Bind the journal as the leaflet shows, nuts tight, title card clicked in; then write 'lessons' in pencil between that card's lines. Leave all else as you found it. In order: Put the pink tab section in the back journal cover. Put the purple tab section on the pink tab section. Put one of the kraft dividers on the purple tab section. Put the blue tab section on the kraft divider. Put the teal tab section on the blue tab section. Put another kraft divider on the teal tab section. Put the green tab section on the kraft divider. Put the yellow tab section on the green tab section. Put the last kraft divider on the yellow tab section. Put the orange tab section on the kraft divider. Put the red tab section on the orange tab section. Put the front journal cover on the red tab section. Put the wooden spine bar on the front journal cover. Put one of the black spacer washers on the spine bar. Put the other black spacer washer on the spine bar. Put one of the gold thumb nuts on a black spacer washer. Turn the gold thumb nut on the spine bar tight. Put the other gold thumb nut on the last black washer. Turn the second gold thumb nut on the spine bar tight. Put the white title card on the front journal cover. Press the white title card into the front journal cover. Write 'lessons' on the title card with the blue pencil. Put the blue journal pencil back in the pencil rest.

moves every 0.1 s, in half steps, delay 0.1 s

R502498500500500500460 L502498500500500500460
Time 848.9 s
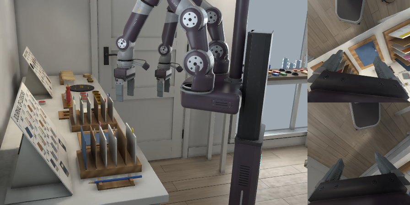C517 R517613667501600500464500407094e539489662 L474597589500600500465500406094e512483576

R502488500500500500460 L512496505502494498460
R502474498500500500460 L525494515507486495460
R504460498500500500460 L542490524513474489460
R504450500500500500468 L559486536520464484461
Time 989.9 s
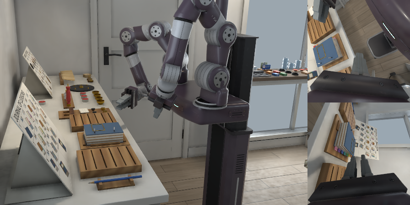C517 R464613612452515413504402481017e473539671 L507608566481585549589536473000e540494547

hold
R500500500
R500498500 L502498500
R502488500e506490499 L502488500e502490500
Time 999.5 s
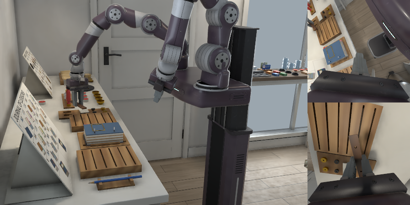C517 R414622636500600501424500435021e460511639 L506591565481585549589536473000e540477547

R568482405498446498500
R568484405498446500500
R570488405500446500500
R568490405500446498500
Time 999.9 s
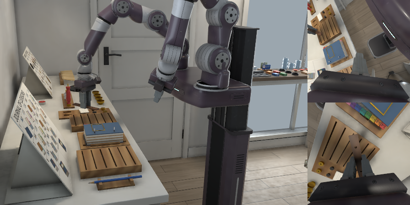C517 R427618616499600500456500410021e467504627 L507591565481585549589536473000e540477547

R570494403498444498500
R568496405498444498500
R568500407498446498500
R559502416498452500500
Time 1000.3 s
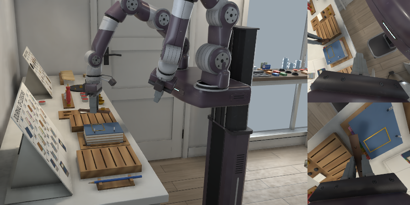C517 R441616595500600500494500400021e475501614 L507591565481585549589536473000e540477547

R549504431498460500500
R537506450500470498500
R526512466500480498500
R514512481498488500500
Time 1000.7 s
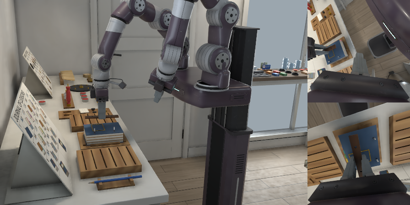C517 R451617580500600501524501403021e481502605 L507591565481585549589536473000e540477547

R507506493
hold
hold
hold
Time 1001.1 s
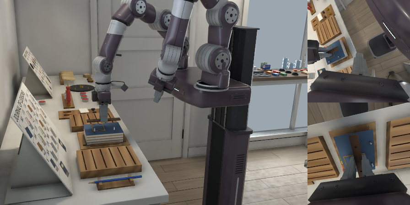C517 R452619577500600500529500404021e482503603 L507591565481585549589536473000e540477547

hold
R502500502
R502500504
hold
hold
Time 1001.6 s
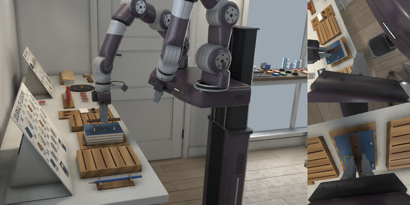C517 R452619577500600500529500404021e482504603 L507591565481585549589536473000e540477547

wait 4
R505498486
R509498473
R512500463
R512500457500500498500
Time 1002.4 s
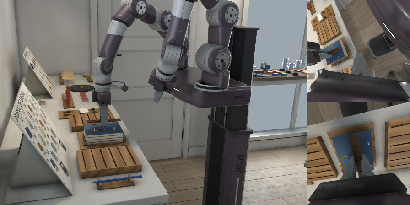C517 R453620574500600500529500404021e482504601 L507591565481585549589536473000e540477547

R512504465
R508506477
R505504488
hold
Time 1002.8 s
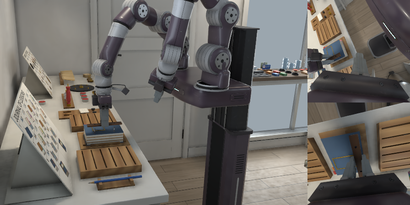C517 R455621566501600501529500404021e483507597 L507591565481585549589536473000e540477547

R502498502
hold
hold
R500502502
R502504502
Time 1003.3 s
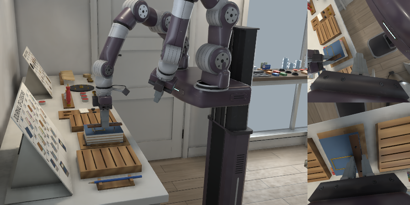C517 R455621566501600500529500404021e484508597 L507591565481585549589536473000e540477547

R502506502
R502508502
R502508502
R502508502
